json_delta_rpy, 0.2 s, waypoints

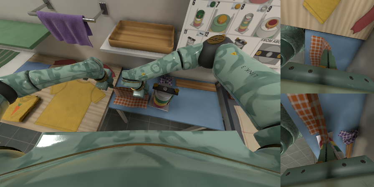R 391 -34 159, 20 -34 -92, 94 -18 28, 2. L 440 185 157, 20 -10 -98, 95 -22 22, 2. Base. Camera 105 0 662, 48 0 -88, -1 -100 0

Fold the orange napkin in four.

{"right": {"position": {"x": 23.2, "y": -4.4, "z": -22.0}, "rotation": {"roll": -0.1, "pitch": -0.2, "yaw": 0.1}, "grip": 0.00}, "left": {"position": {"x": 23.2, "y": -4.3, "z": -21.9}, "rotation": {"roll": -0.1, "pitch": -3.1, "yaw": 0.0}, "grip": 0.00}, "base": {"forward": 0.0, "left": 0.2, "turn_left": 0.1}}
